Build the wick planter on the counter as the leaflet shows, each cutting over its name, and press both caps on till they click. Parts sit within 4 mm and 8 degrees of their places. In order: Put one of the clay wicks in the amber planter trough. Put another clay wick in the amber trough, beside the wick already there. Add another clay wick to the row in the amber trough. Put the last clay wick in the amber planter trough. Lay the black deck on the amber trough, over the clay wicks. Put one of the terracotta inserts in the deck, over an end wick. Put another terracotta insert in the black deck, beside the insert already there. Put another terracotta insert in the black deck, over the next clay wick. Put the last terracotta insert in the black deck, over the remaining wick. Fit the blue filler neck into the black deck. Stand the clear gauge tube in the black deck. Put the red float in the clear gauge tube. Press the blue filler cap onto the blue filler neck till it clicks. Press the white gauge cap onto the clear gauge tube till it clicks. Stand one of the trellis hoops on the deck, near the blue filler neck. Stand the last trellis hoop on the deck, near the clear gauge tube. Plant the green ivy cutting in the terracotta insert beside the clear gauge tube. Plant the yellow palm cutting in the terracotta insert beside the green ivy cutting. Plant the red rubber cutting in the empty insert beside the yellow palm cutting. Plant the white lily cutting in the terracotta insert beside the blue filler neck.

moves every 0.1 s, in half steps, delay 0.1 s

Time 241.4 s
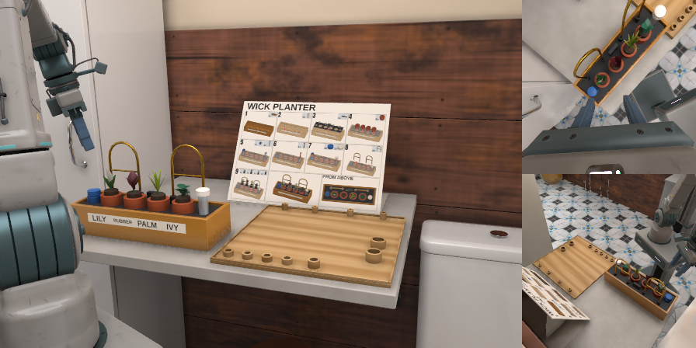C515 R403550512521597511543500410082e411469424

R472486427498500499528
R478494442
R486498462
R491500476
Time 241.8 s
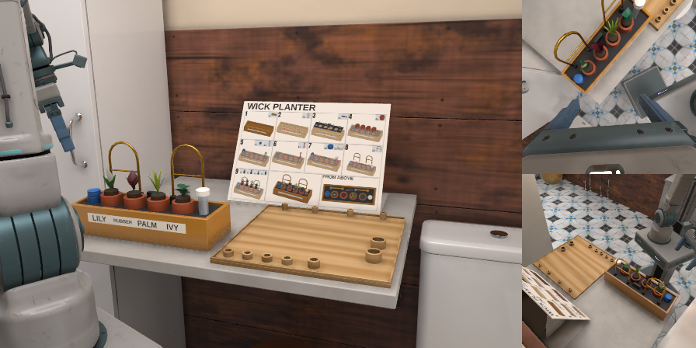C515 R398548499522597510543500410110e415467414

hold
R500502497500500500500
R500500500
hold
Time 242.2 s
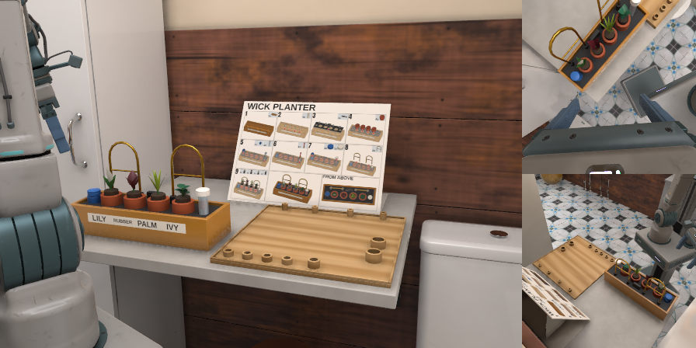C515 R397548498522597510543500410110e415466414

hold
hold
hold
hold
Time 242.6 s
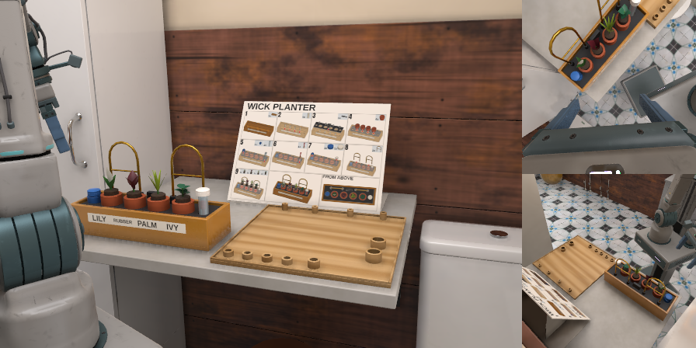C515 R397548498522597510543500410110e415466414

hold
hold
hold
hold
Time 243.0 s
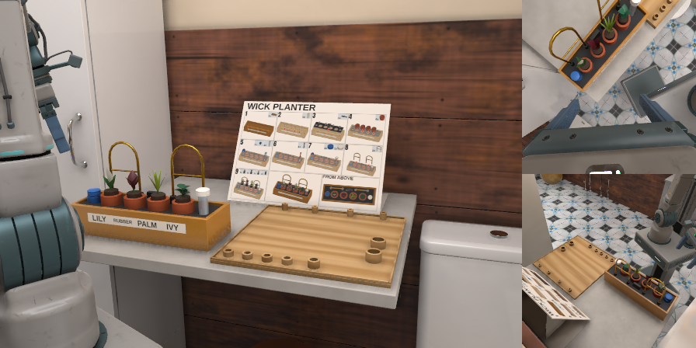C515 R397548498522597510543500410110e415466414

done
